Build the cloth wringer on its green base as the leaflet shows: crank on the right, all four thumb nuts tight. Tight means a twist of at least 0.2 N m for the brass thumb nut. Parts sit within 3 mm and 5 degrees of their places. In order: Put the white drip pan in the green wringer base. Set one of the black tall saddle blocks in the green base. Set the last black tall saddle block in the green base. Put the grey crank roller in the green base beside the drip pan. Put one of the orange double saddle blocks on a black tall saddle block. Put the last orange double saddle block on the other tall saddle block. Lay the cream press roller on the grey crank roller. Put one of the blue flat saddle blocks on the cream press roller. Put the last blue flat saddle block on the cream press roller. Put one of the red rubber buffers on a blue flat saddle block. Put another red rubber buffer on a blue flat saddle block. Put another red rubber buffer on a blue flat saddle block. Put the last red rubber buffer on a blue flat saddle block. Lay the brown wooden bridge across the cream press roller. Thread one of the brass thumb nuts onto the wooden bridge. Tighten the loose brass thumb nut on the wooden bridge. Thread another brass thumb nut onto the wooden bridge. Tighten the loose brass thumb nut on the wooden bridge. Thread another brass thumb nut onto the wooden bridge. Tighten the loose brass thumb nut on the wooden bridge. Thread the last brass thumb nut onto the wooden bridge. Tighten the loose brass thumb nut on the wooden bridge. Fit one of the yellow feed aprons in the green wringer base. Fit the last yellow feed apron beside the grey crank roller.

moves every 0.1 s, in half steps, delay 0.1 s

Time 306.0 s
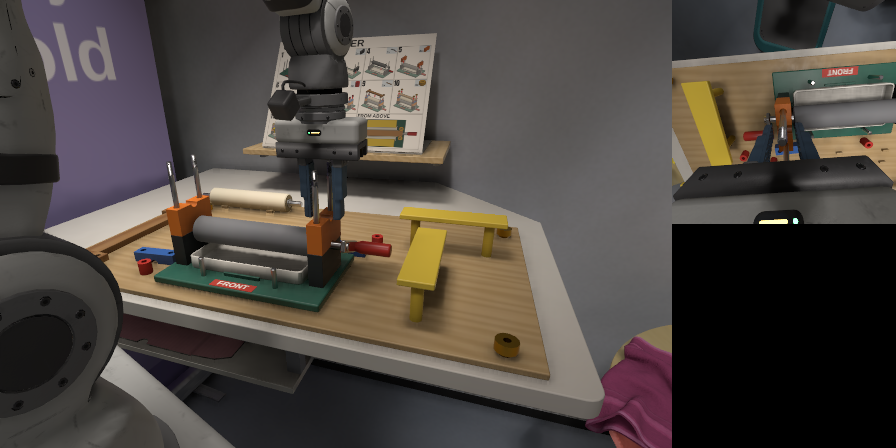C522 R494548372500600499405500533031e454435308

R497402503500498500500
R493404511500494500500
R484428529500486500500
R475462549500476500500
R462500573499464502500
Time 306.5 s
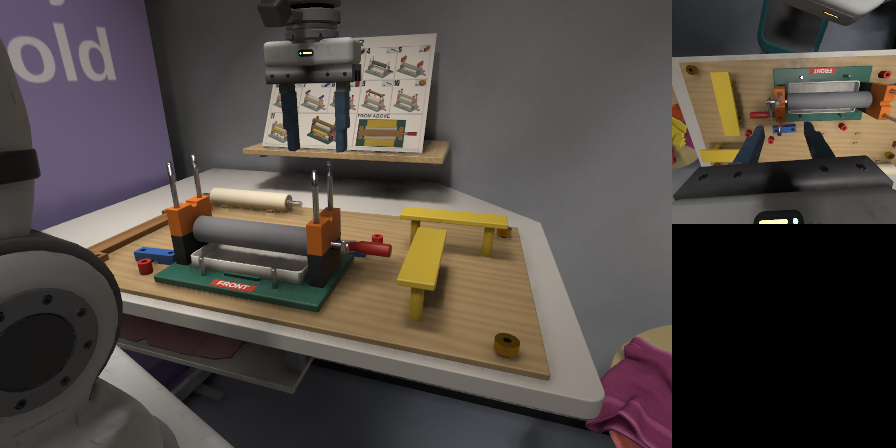C522 R491526376501600500403501526056e449434299

R453528591499454502500
R446542604500448500500
R444546609500446500500
R442546609501446502500
R444548609501446502500
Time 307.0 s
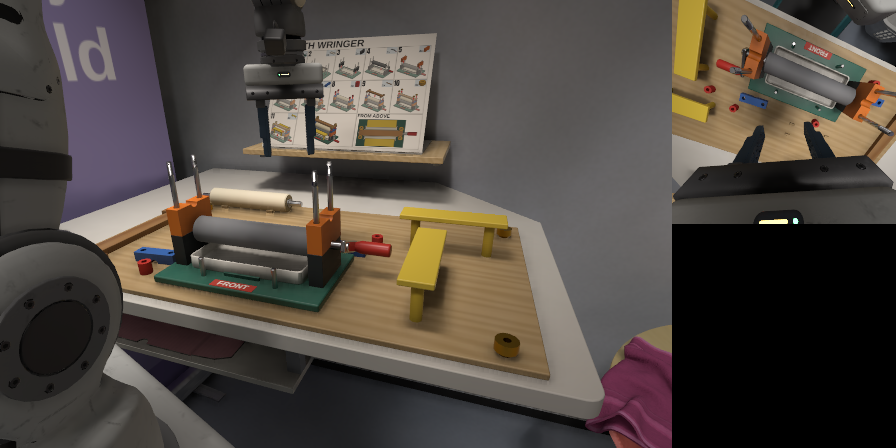C522 R478533401500600498402500483056e453437317

R443548607502446501500
R442548609502446501500
R444546609502446501500
R444546609502446501500
R445548607501446502500
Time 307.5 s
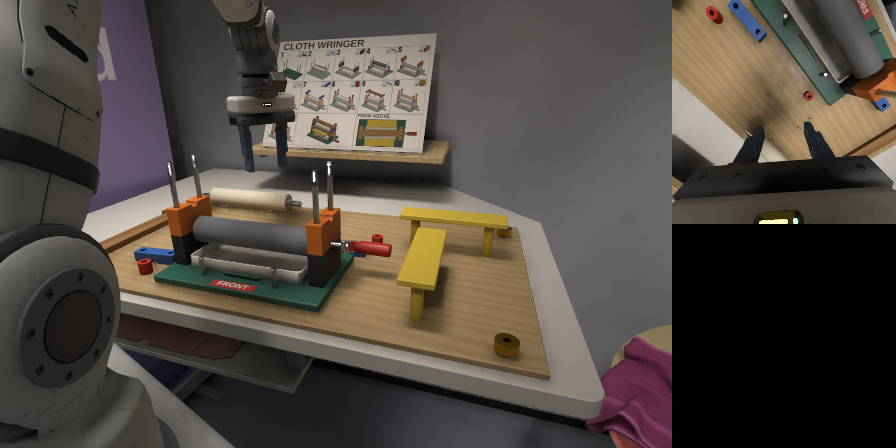C522 R464546429500600498421499438056e453447343

R445546606499446502500
R449544598500450500500
R454538587502456501500
R463530571502464501500
R473524557502472501500
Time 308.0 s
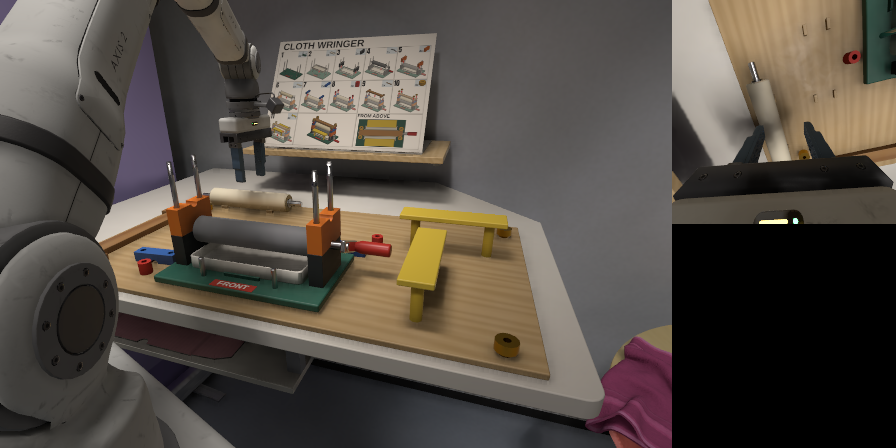C522 R450556454500600498455498411056e448464366

R482518539502480501500
R488510522502488501500
R496504509
hold
hold
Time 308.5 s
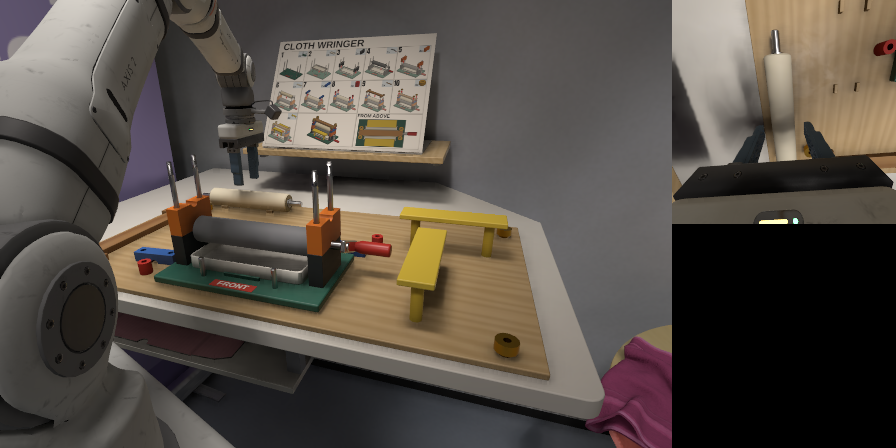C522 R447560461500600498467498406056e446472373

R500498500
hold
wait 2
R502510501
R504520501498498499500
R504536501
